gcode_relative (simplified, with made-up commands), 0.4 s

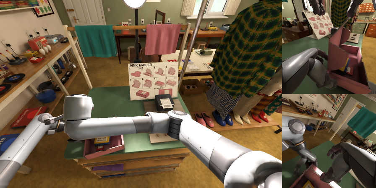R 461 232 1026, 5 12 -99, 95 30 8, 60, tips 17 7 124, 27 84 125, 6 84 125, -16 85 121. L 448 274 857, -36 -45 -82, -77 64 -1, 40, tips 17 -7 124, 27 -85 126, 6 -44 75, -13 -40 67. Base. Head -6 43. Camera 132 -8 1454, 73 -7 -68, -10 -100 0

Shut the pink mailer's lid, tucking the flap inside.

T1 G91 G1 X-3.0 Y0.1 Z-1.9 A0.0 B0.0 C0.0 S58.1
T1 M100 (thumb) 0.6 -2.7 -0.2
T1 M100 (index) -0.5 -3.1 0.0
T1 M100 (middle) 0.0 -3.5 0.3
T1 M100 (ring) -0.1 -3.8 0.2
T2 G91 G1 X0.0 Y0.0 Z0.0 A0.0 B0.0 C0.0 S40.3
T2 M100 (index) 0.0 -0.1 -1.0
